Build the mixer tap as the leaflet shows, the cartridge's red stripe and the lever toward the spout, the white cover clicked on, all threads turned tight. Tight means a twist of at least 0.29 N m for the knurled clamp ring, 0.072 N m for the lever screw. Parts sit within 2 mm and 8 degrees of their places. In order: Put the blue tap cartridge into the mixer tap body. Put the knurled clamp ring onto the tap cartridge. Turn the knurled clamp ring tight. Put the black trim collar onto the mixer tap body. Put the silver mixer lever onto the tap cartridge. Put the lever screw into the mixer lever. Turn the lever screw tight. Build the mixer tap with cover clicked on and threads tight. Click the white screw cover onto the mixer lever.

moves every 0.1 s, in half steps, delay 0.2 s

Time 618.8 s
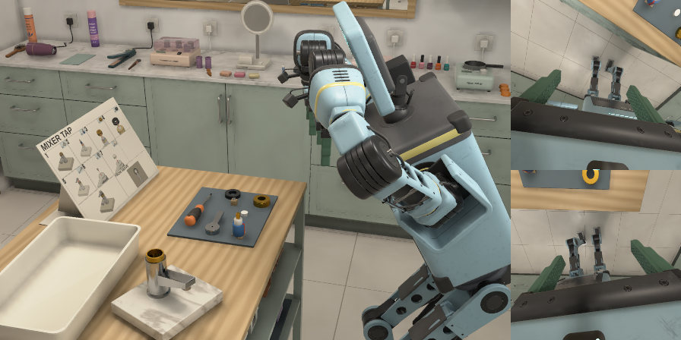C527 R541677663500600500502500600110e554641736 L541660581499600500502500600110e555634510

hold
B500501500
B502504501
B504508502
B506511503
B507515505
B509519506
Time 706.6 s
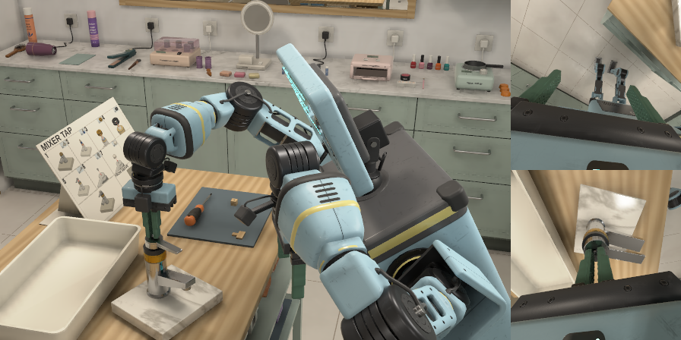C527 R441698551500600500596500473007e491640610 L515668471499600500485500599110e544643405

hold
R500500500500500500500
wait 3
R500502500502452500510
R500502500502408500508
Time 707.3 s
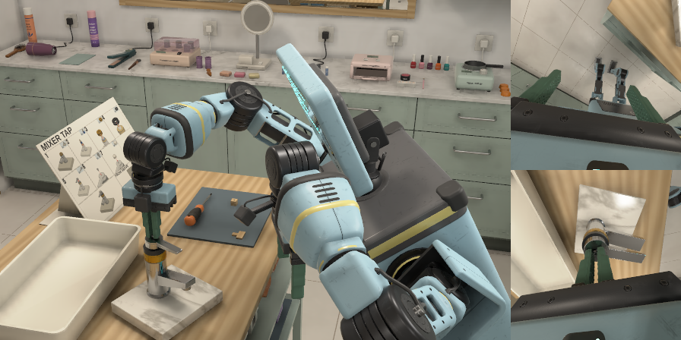C527 R441698551500600500596500472007e491640610 L515668471499600500485500599110e544643405

R500502502500392500500e491518507
R500500502500392500500
R500500500500392500500
R500500500500392500500e491518505
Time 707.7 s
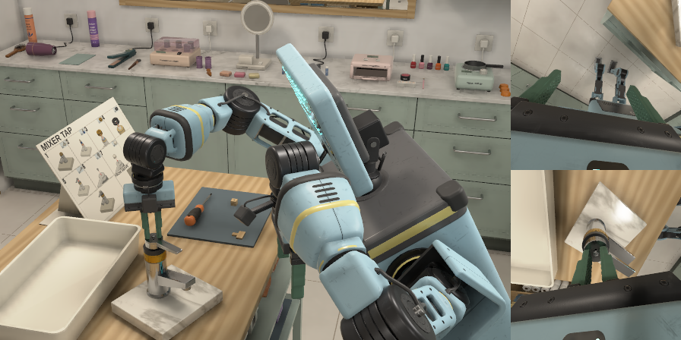C527 R441698551500600500593500536015e489644611 L515668471499600500485500599110e544643405

R500502500500392500500
R500500500500390500500e494512501
R500502500500392500500
R500498500500392500500
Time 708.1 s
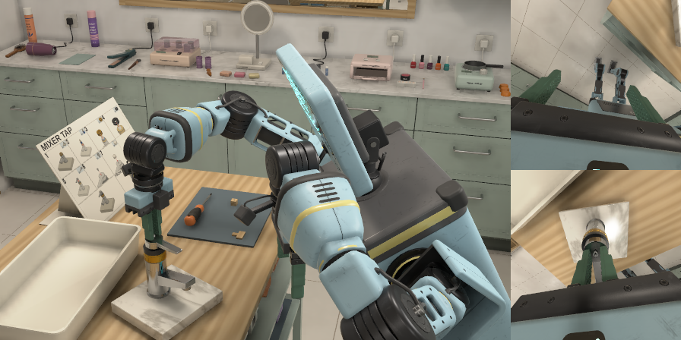C527 R441698551500600500538500593015e487648612 L515668471499600500485500599110e544643405

R500500500500392500500e494514501
R500500500500392500500
R500500500500392500500
R500500500502392500500e498510502
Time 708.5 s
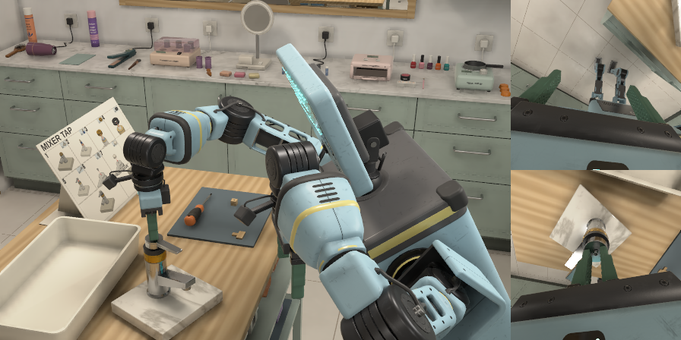C527 R441698551500600500459500591015e486651613 L515668471499600500485500599110e544643405

R500500500500390502500
R500500500500392500500
R500502502500392500500e496510500
R500500500500392500500
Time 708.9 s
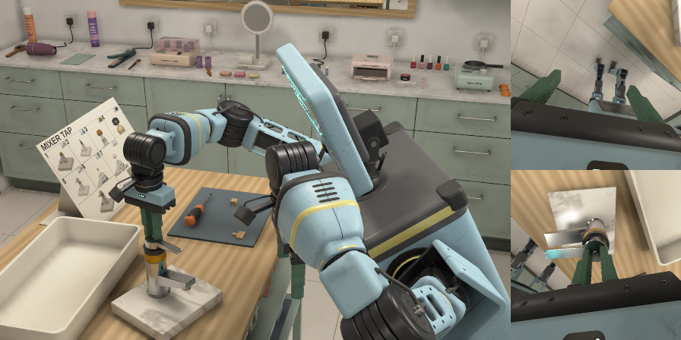C527 R441698551500600500405500532015e485654613 L515668471499600500485500599110e544643405

R500500500500392502500
R500500500500392500500e496510500
R500500500502390500500
R500500498500390500500
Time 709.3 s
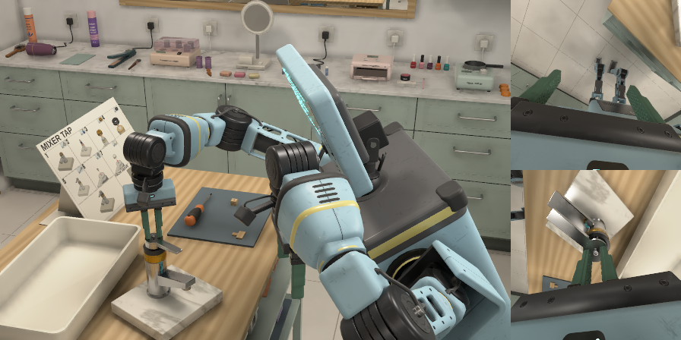C527 R441698552500600500411500454015e484656613 L515668471499600500485500599110e544643405

R500502500500392500500e496508498
R500500500500392500500
R500498500500392502500
R500500500500392500500e500506502
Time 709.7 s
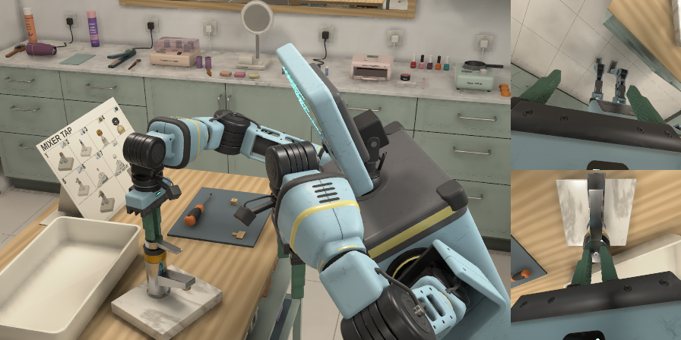C527 R441698552500600501473501404015e483659613 L515668471499600500485500599110e544643405

R500500500500392500500
R500500500500400500500
R500500500500436500500
R500500500
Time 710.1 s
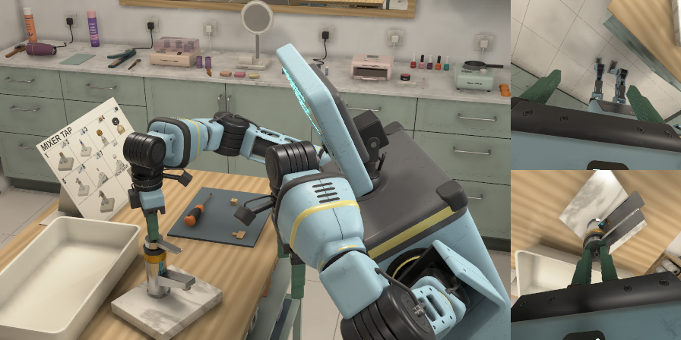C527 R441698551500600501551500414015e483661613 L515668471499600500485500599110e544643405

hold
R500500500500500500500
hold
hold
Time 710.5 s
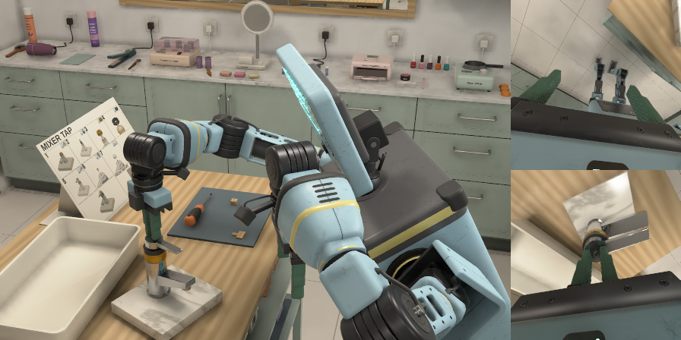C527 R441698551500600501567500425015e482661613 L515668471499600500485500599110e544643405

R500500500500546500485e504490502
R500500500500590500500
R500500500500608500500
R500500502500610500500e504490502
R500500502500608500500
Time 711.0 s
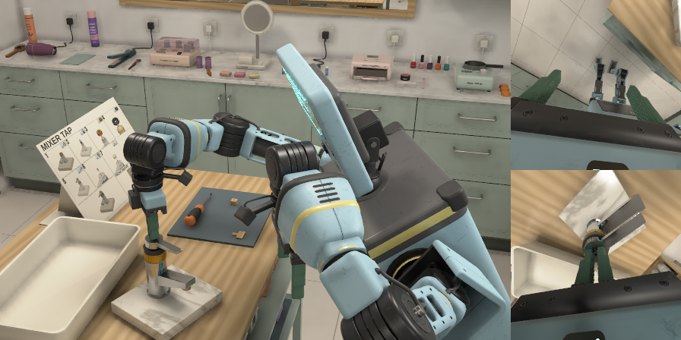C527 R441698551500600500520500402008e483660613 L515668471499600500485500599110e544643405

R500500502500608500500e502490500
R500500502500610500500
R500500502500608500500e504486500
R500500502500608498500
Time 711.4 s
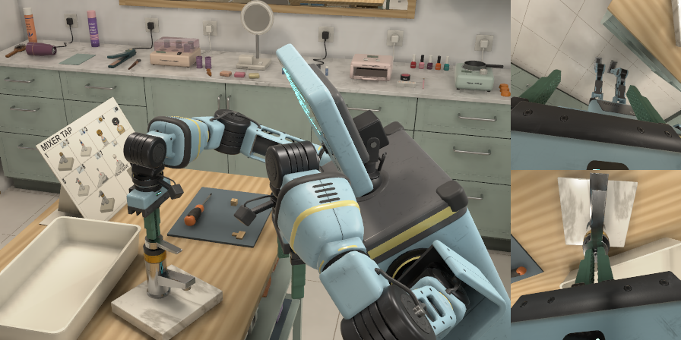C527 R441698551500600500442500419007e484658613 L515668471499600500485500599110e544643405

R500500502500610498500e504486498
R500500502502608500500
R500500502502608500500
R500500502500608500500e506488503
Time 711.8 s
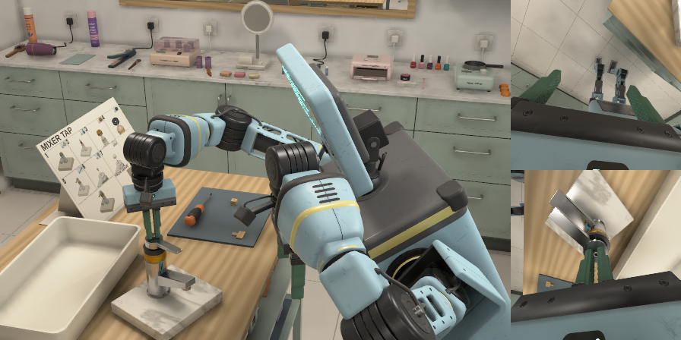C527 R441698551500600500401500486007e484655613 L515668471499600500485500599110e544643405

R500500502500608500500
R502500502500608498500e506484499
R502500502500610498500
R502500502500610500500
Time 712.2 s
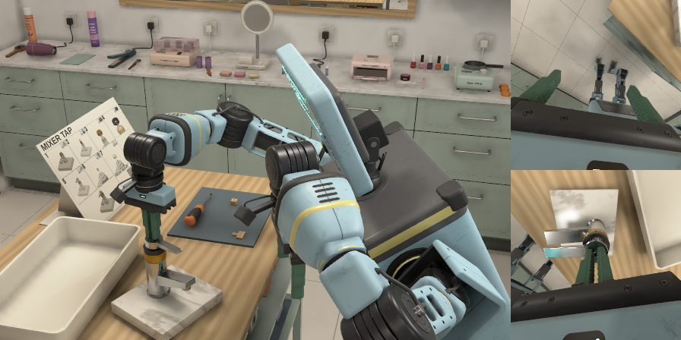C527 R441698551500600500422500563007e485652613 L515668471499600500485500599110e544643405

R502500502500608500500e506484499
R502500502500608498500
R502500502500608498500e508480497
R502500502500608498500
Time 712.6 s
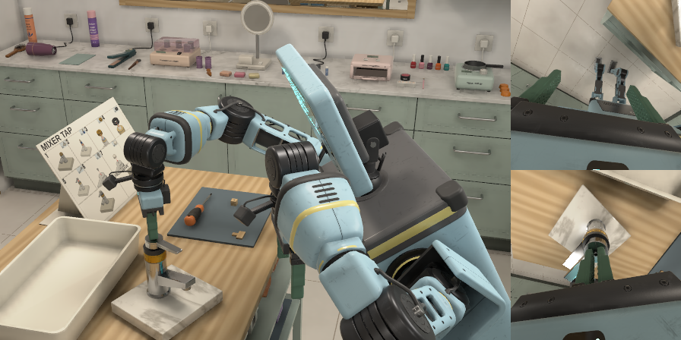C527 R441698551500600500493500600007e487649613 L515668471499600500485500599110e544643405

R502500500500608500500
R502500500500608500500e506486497
R502500500500608500500
R502500500500608500500e509480495
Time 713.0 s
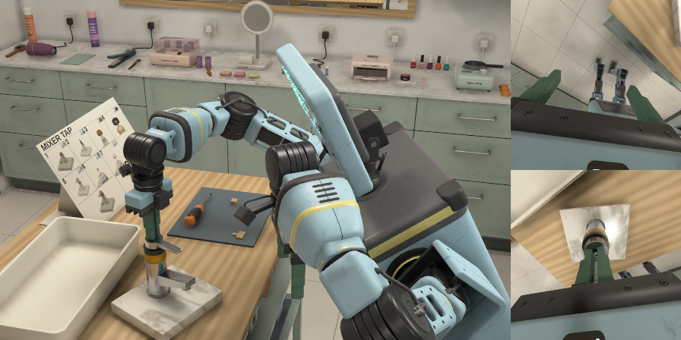C527 R441698551500600501567500574007e488646612 L515668471499600500485500599110e544643405

R502500500498608500500
R500500500498608500500e511478493
R500500500500602500500
R500500500500564500500
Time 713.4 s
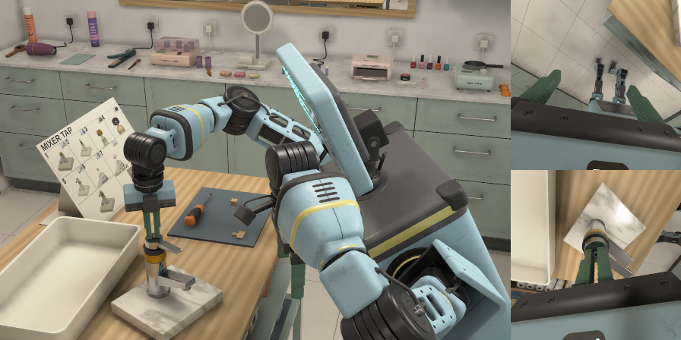C527 R441698552500600500600500502007e490642611 L515668471499600500485500599110e544643405

R500500500500522500500
hold
hold
R500500500500454500510
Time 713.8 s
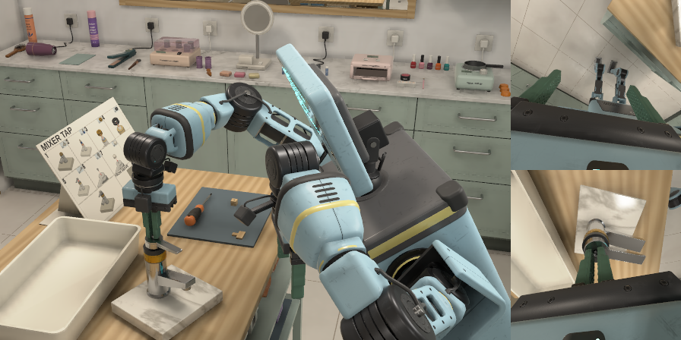C527 R441698552500600500596500473007e491640610 L515668471499600500485500599110e544643405

R500500500500410500508e493514505
R500502500500392500500
R500500500500392500500
R500500500500392500500e491516505
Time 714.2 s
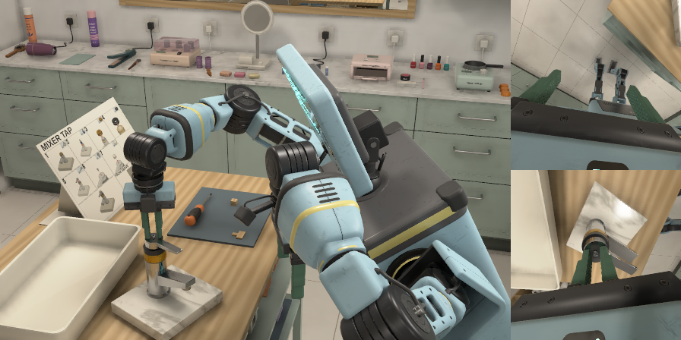C527 R441698551500600500596500526015e489643611 L515668471499600500485500599110e544643405

R500500500500392500500
R500500500502392500500
R500502500500392500500e494516503
R500500500500390500500
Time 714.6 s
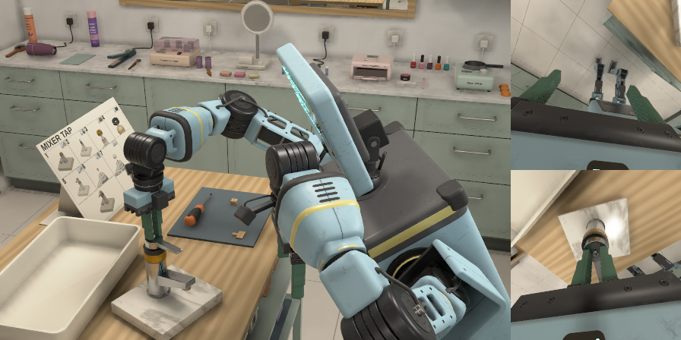C527 R441698551500600501547499588015e487647612 L515668471499600500485500599110e544643405

R500500500500390500500
R500500500500392500500e496512502
R500500500500392500500
R500500500500392500500
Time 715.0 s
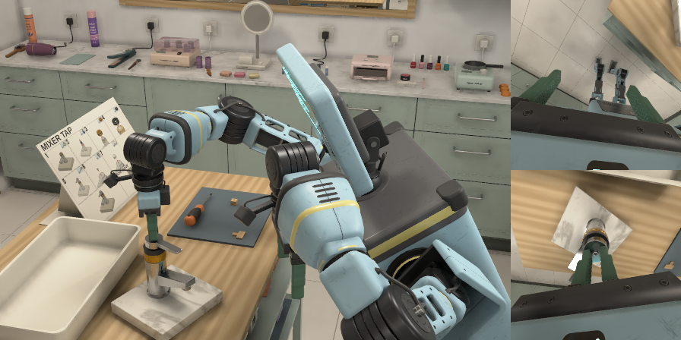C527 R441698551500600500468500595015e486650613 L515668471499600500485500599110e544643405

R500500500500392500500e496512502
R500500500500392502500
R500500498500392502500
R500502500502392500500e496512500
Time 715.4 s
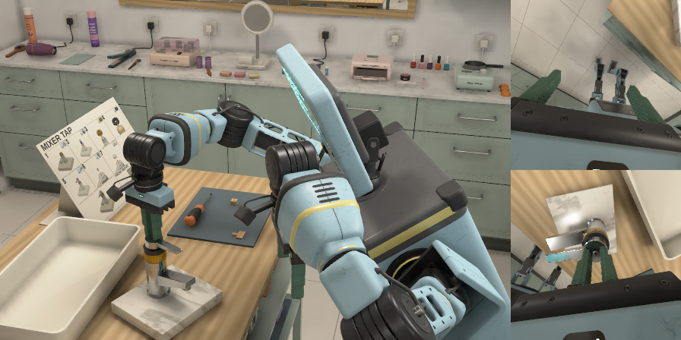C527 R441698551500600500409500542015e485653613 L515668471499600500485500599110e544643405

R500500500502392500500
R500500500500390500500e498506500
R500500500500390500500
R500500500500392500500
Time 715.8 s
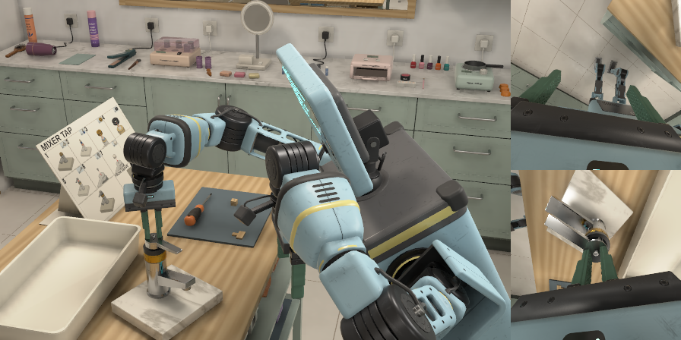C527 R441698551500600500407500462015e484656613 L515668471499600500485500599110e544643405

R500500500500392500500e496512500
R500500500500392500500
R500500500500392500500e500506502
R500502500500390500500
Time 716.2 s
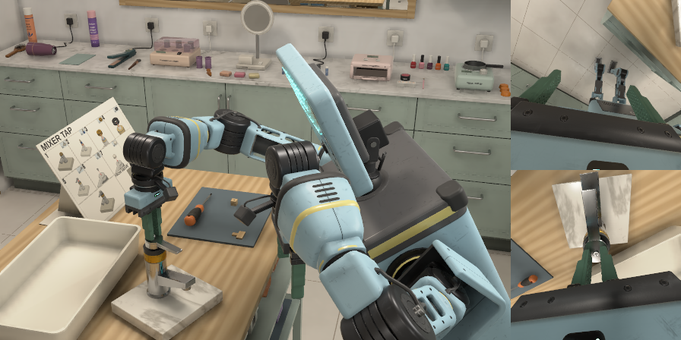C527 R441698551500600500464501407015e483659613 L515668471499600500485500599110e544643405

R500500500500390502500
R500500500500392502500e498510502
R500500500500400500500
R500500500500436500500
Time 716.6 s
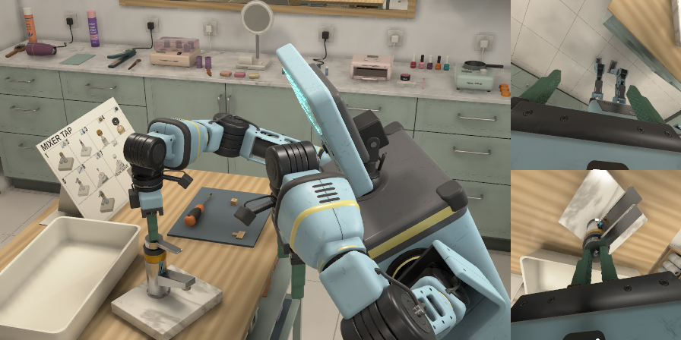C527 R441698551500600500543500410015e483661613 L515668471499600500485500599110e544643405

hold
hold
hold
R500500500500546500485e502492500
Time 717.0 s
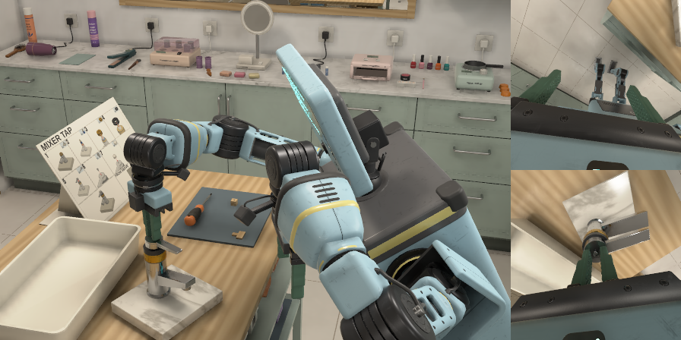C527 R441698551500600500567500426015e482662613 L515668471499600500485500599110e544643405

R500500500500590500500
R498500500500608500500e504486500
R498500500500608500500
R498500500500608500500
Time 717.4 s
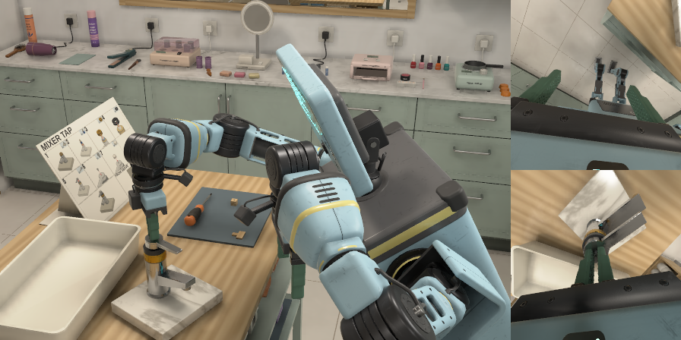C527 R441698551500600501520501402008e483660613 L515668471499600500485500599110e544643405

R498500500500608500500e504488500
R498500500500610500500
R498500502500610500500
R498500502500608500500e504488500
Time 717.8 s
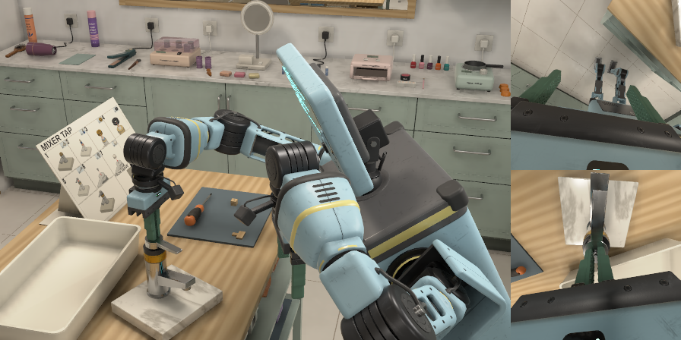C527 R441699551500600501442501418008e483658613 L515668471499600500485500599110e544642405

R500500502500608500500
R500500502500610500500
R500498502500608500500e504486498
R500498502500608500500
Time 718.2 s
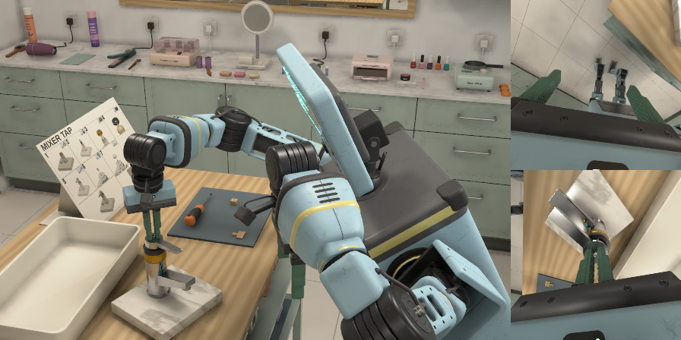C527 R441699551500600500401500486008e484656613 L515668471499600500485500599110e544643405

R500500502500608500500e504486498
R500498502500608500500
R500498502500608498500e506482497
R502498502500608498500
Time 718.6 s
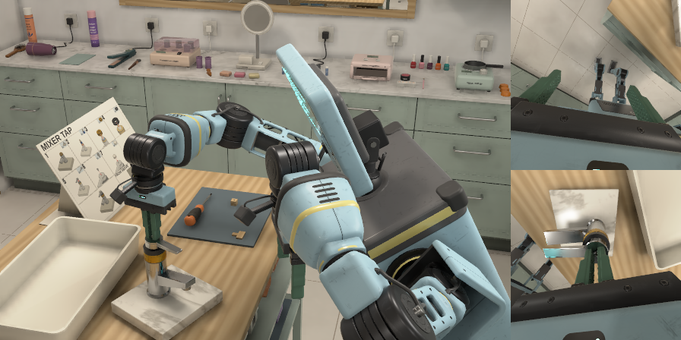C527 R441699551500600500422500563008e485653613 L515668471499600500485500599110e544643405

R502498502500608500500
R502498500500608500500e506484499
R502498500500610500500
R502498500500610500500e507482495
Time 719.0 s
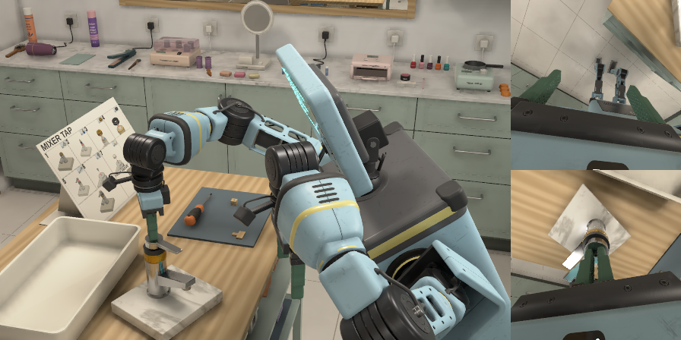C527 R441699551500600500492500600008e486650613 L515668471499600500485500599110e544643405

R502498500500608500500
R502498500500608500500e509480495
R502498500500608500500
R502498498500608500500
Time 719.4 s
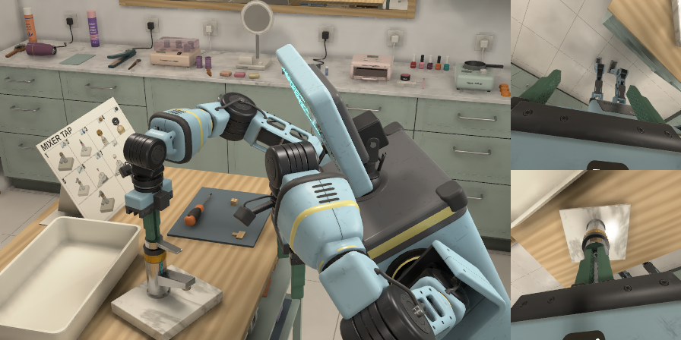C527 R441699551500600501567500574008e488646612 L515668471499600500485500599110e544643405

R500498498498608500500e509478493
R500498498498608500500
R500498498500602500500
R500498498500564500500
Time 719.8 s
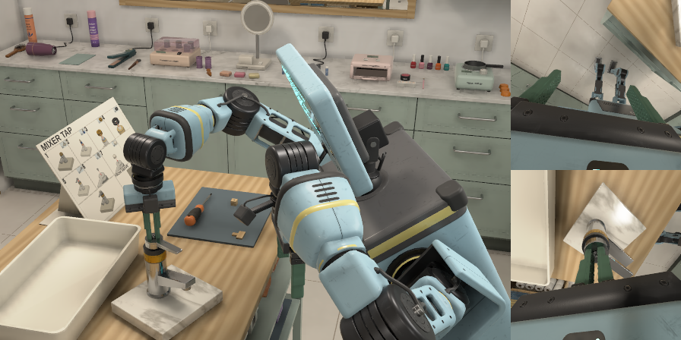C527 R441699552500600500600500502008e490642611 L515668471499600500485500599110e544642405

hold
hold
hold
R500498498500454500510e498504502
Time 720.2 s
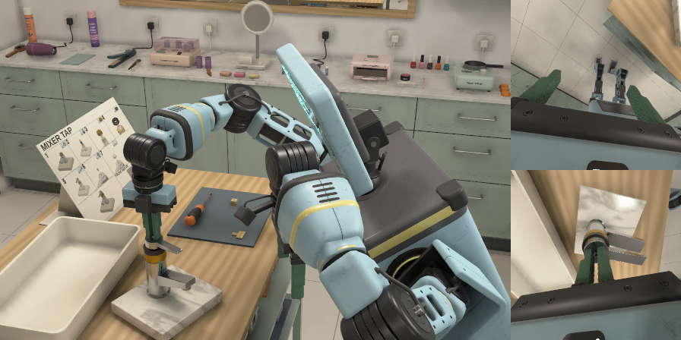C527 R441699552500600501596500474008e490641610 L515668471499600500485500599110e544643405

R500498498500408500508
R500498498500392500500e493518507
R500502502500392500500
R498500502500390500500e493518507
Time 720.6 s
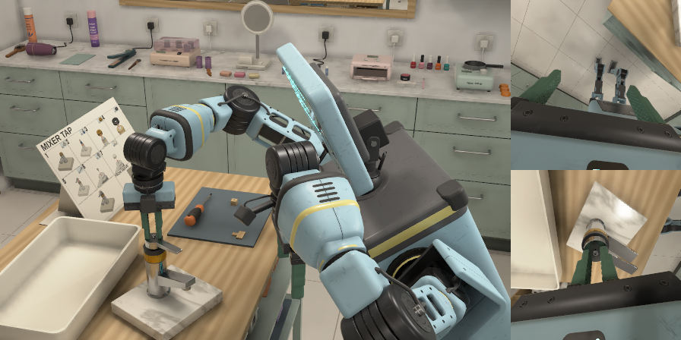C527 R441698551500600501596500526016e489643611 L515668471499600500485500599110e544643405

R498500500500390500500
R500500500500392500500e494514503
R500502500500392500500
R500500500500392500500
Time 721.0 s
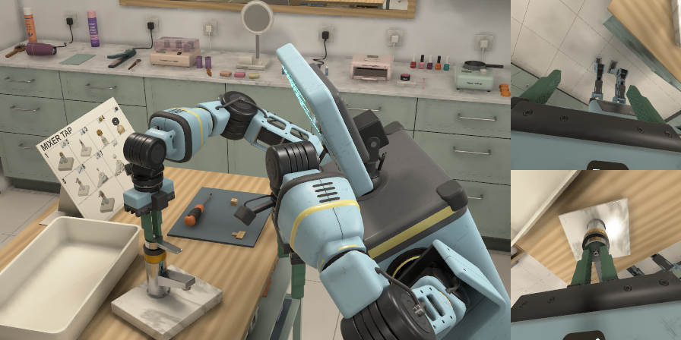C527 R441698551500600500547500588016e487647612 L515668471499600500485500599110e544643405

R500500500500392500500e494514501
R500500500502392500500
R500500500502390500500e496510500
R500502500500390500500
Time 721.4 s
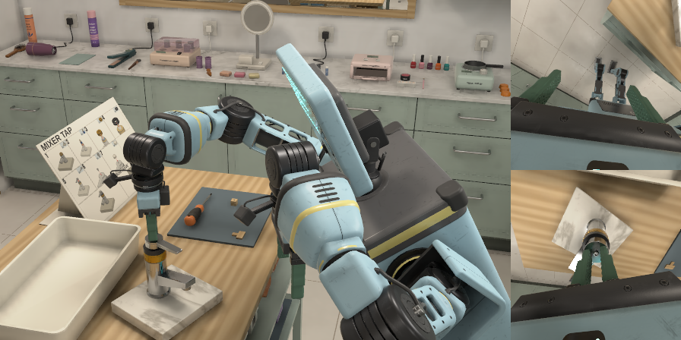C527 R441698551500600501468499595016e486651613 L515668471499600500485500599110e544643405

R500500502500392500500
R500500500500392500500e496510500
R500500500500392500500
R500500500500392500500
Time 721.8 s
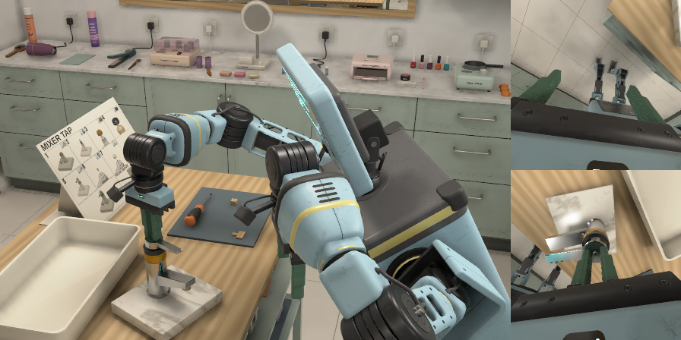C527 R441698551500600500409500541016e485654613 L515668471499600500485500599110e544643405

R500500500500392500500e496512500
R500500500500390502500
R500500500500390502500e498508502
R500500500500392500500
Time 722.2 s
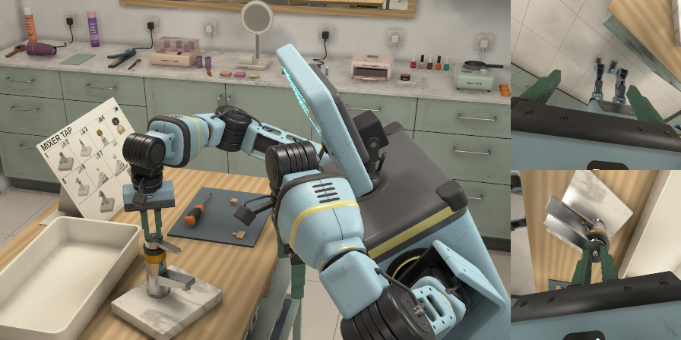C527 R441698551500600500408500461016e484656613 L515668471499600500485500599110e544643405

R500500498502392500500
R500502500502392500500e496506496
R500500500500392500500
R500498500498392500500
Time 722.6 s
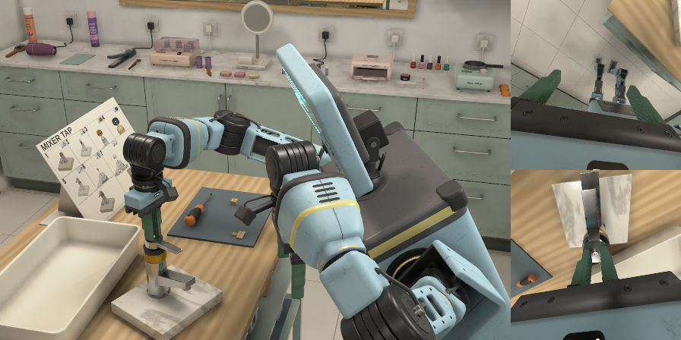C527 R441699551500600501465501406016e483659613 L515668471499600500485500599110e544643405

R500500500500392500500e498508500
R500500500500390500500
R500500500500398500500
R500502500500436500500
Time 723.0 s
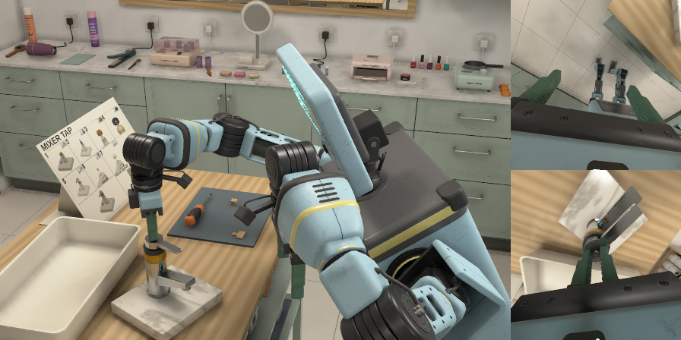C527 R441698551500600501544500410016e483660613 L515668471499600500485500599110e544643405

Re502498502
hold
hold
R500500500500546500484
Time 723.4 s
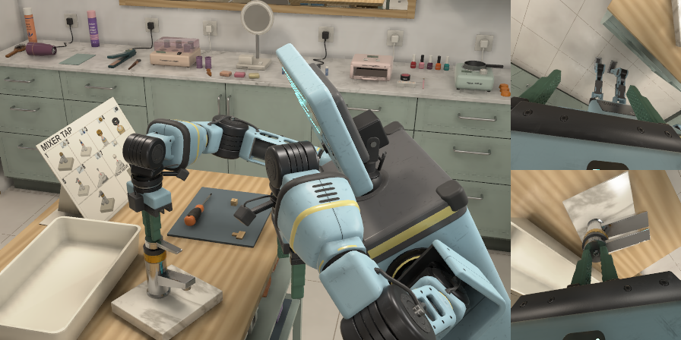C527 R441698551500600501567500426016e482661613 L515668471499600500485500599110e544643405

R500500500500590500500e504490502
R500500500500608500500
R498500500500608500500
R498500500500608500500e504492502
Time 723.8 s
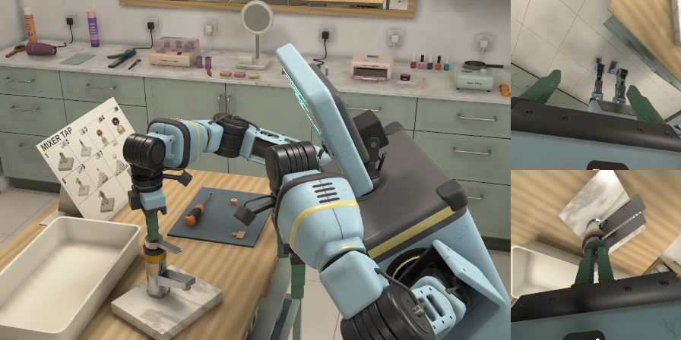C527 R441699551500600500520500402008e483660613 L515668471499600500485500599110e544643405

R498500500500610500500
R500500500500610500500e504486500
R500500500500608500500
R500500500500608500500
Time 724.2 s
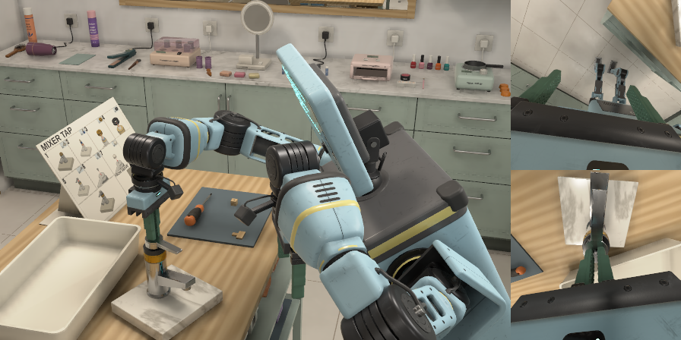C527 R441699551500600500442500418008e483658613 L515668471499600500485500599110e544643405

R498500500500608500500e502490498
R498500500500608500500
R498500500500610500500e504486498
R498500500500610500500
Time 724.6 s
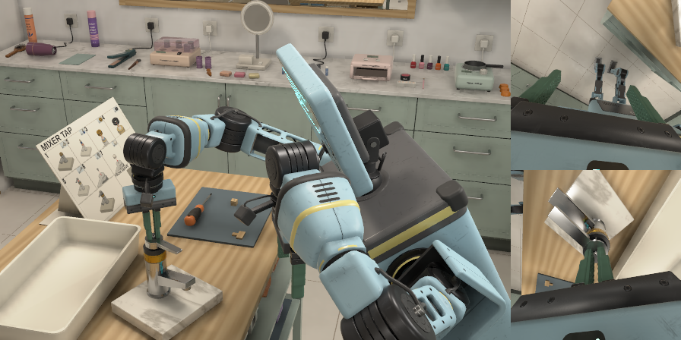C527 R441699551500600500401500486008e484656613 L515668471499600500485500599110e544643405

R498500500500608500500e504484496
R498500500500608500500
R498500500500608500500
R498500500500610500500e506484499
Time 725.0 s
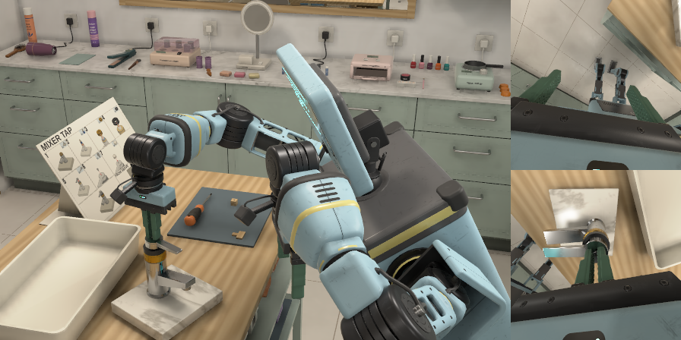C527 R441699551500600501422500562008e485653613 L515668471499600500485500599110e544643405

R498500500500610500500
R498500500500608500500
R498500500500608500500e507482495
R498500500500608500500
